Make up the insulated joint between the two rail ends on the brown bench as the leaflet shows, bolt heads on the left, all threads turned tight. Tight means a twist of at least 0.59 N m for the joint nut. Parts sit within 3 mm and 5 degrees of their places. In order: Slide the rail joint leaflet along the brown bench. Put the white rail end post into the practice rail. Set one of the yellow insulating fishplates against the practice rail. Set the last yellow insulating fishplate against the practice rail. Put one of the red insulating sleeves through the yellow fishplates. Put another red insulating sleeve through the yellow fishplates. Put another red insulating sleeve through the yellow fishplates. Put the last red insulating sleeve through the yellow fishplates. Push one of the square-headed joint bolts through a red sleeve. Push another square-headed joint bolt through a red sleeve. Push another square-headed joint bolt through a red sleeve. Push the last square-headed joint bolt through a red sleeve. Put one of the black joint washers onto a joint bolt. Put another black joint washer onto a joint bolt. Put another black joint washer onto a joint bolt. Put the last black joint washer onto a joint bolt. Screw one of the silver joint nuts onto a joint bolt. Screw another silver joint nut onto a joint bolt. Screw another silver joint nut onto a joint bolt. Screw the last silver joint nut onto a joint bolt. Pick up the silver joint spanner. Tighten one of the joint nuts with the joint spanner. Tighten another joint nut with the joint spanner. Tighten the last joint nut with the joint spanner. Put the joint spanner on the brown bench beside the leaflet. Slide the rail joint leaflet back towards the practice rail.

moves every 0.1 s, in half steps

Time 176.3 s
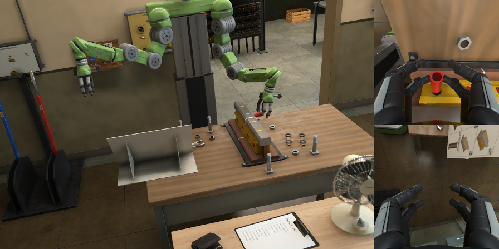C529 R343677683503598480517479404054t518465647i518535647m482535647r482465647e396645742 L585757719473596495517500401044t519530646i518470646m482482644r482519645e555708782

L488504499
L490500499
L492498501
L492498501
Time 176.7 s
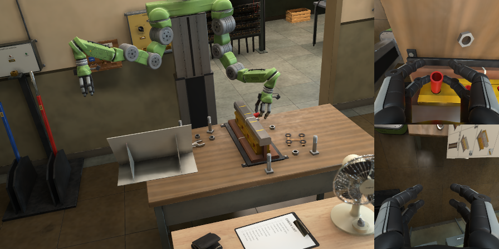C529 R343677683503598480517479404054t518465647i518535647m482535647r482465647e396645742 L582758718472596495518500402044t519530646i518470646m482482644r482519645e554708782

L496500502500500504500
L500502500499500508500
L500504500497500512500
L496506502497500512500
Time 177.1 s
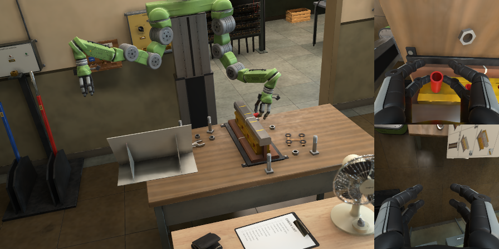C529 R343677683503598480517479404054t518465647i518535647m482535647r482465647e396645742 L581758718468594494518500402044t519530646i518470646m482482644r482519645e555708782

L494510501497500514500
L492512499498502516500
L496508500
hold
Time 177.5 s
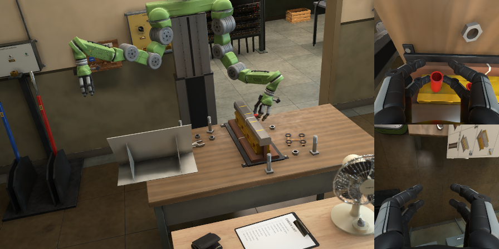C529 R343677683503598480517479404054t518465647i518535647m482535647r482465647e396645742 L580760717459591494517501401044t519530646i518470646m482482644r482519645e556708781

hold
hold
L494502497498506502500
L489504493498510504500
L485502492498508504500
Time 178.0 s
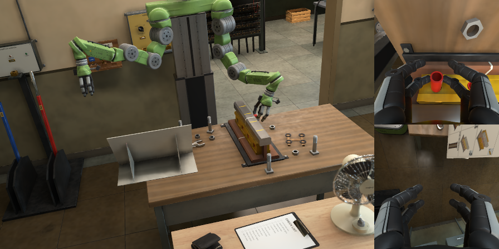C529 R343677683503598480517479404054t518465647i518535647m482535647r482465647e396645742 L578761717458590494513500401044t519530646i518470646m482482644r482519645e556708780

L486498497498504500500
L490496501499500494500
L496492502501500490500
L498496502500500498500
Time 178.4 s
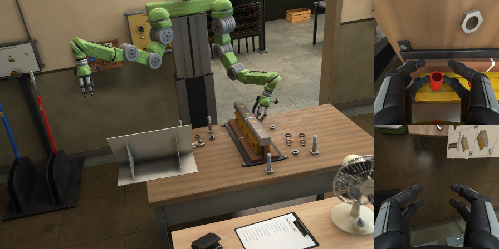C529 R343677683503598480517479404054t518465647i518535647m482535647r482465647e396645742 L576760716461592495512499401044t519530646i518470646m482482644r482519645e555708781

L500504502499500508500
L502510502499500514500
L502508502499500514500
L502500502500500504500
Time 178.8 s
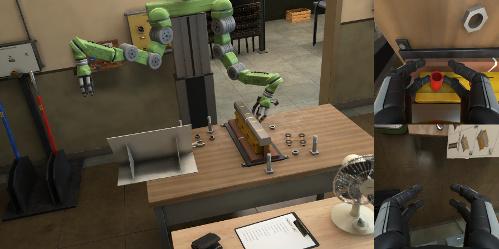C529 R343677683503598480517479404054t518465647i518535647m482535647r482465647e396645742 L576761716454589494512500401044t519530646i518470646m482482644r482519645e556708780

L500494502501500492500
L498490502501500486500
L498490502501500488500
L498498502500500498500
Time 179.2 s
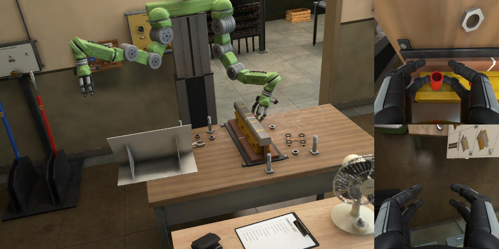C529 R343677683503598480517479404054t518465647i518535647m482535647r482465647e396645742 L575760716460592495512500401044t519530646i518470646m482482644r482519645e555708781

L500504502499500508500
L502508502499500514500
L502508502499500514500
L500502502500500504500
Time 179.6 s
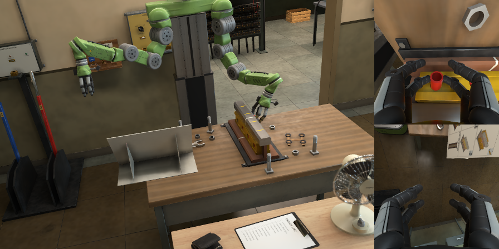C529 R344677683503598480517479404054t518465647i518535647m482535647r482465647e396645742 L575761716454589495512500401044t519530646i518470646m482482644r482519645e556708780

L498494502499500494500
L490494503499498492500
L482496502
L478500502500498498500
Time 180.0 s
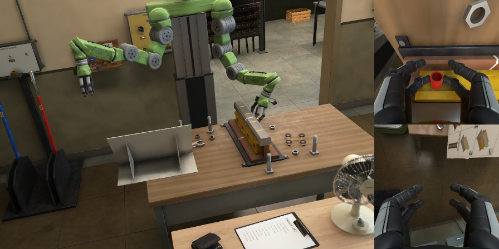C529 R343677683503598480517479404054t518465647i518535647m482535647r482465647e396645742 L573761716457590494513499401044t519530646i518470646m482482644r482519645e554708782

L478500500500498500500
hold
hold
L502498502
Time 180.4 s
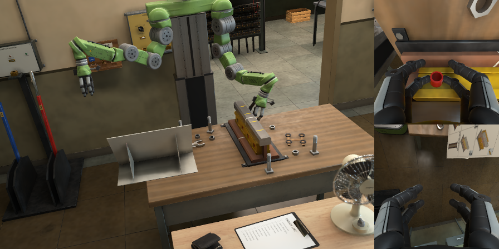C529 R343677683503598480517479404054t518465647i518535647m482535647r482465647e396645742 L570761716457590494514499401044t519530646i518470646m482482644r482519645e552709783

hold
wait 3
Lm500513495r500485494
Lm500505499r500495499
Lm500499500r500501500
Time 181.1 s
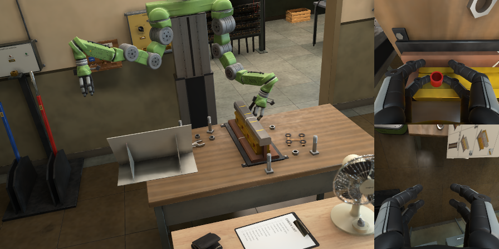C529 R343677683503598480517479404054t518465647i518535647m482535647r482465647e396645742 L570761716457590493514499401044t519530646i518470646m482481644r482520645e553709783

Lt500502500i500498500m500499500r500501500
Lt500503500i500497500m500499500r500501500
Lt500503500i500497500m500498500r500502500
Lt500501500i500499500
